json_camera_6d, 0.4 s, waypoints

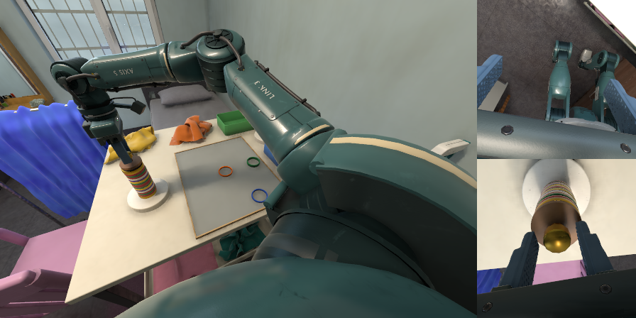R -328 -13 464, 0 76 65, 50 56 -66, 42. L -391 142 59, 0 76 65, 65 -50 58, 110. Base. Head -50 41. Camera 490, 0 -76 -65
{"right": {"position": [-0.328, -0.013, 0.464], "rotation": [0.867, -0.327, 0.376, 0.498, 0.565, -0.658], "gripper": 0.042}, "left": {"position": [-0.391, 0.142, 0.059], "rotation": [-0.763, -0.422, 0.490, 0.647, -0.498, 0.578], "gripper": 0.110}, "base": [0.000, 0.000, 0.000], "head": [-0.868, 0.711]}

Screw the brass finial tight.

{"right": {"position": [-0.328, -0.012, 0.465], "rotation": [0.168, -0.644, 0.746, 0.986, 0.109, -0.129], "gripper": 0.042}, "left": {"position": [-0.391, 0.142, 0.059], "rotation": [-0.763, -0.422, 0.490, 0.647, -0.498, 0.578], "gripper": 0.110}, "base": [0.000, 0.000, 0.000], "head": [-0.866, 0.711]}
